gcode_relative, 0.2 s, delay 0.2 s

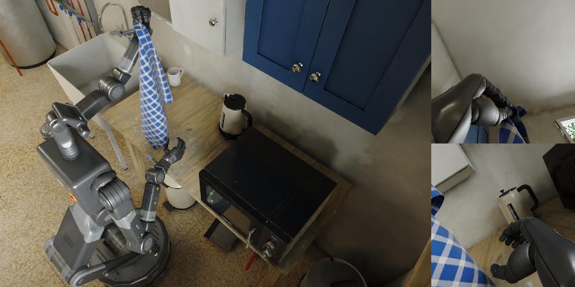R 434 -77 986, 60 76 -26, 80 -54 25, 45, tips 15 17 125, 21 77 125, 4 77 125, -13 78 122, -27 79 109. L 490 92 1565, -48 -84 26, -13 -23 -97, 0, tips 17 -40 125, 22 -52 126, 8 -49 125, -13 -47 122, -27 -49 109. Camera -132 -910 2261, 44 42 -80, 68 -73 0

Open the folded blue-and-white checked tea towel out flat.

T1 G91 G1 X0.0 Y0.0 Z0.0 A0.0 B0.0 C0.0 S45.6
T2 G91 G1 X0.4 Y-0.2 Z-3.6
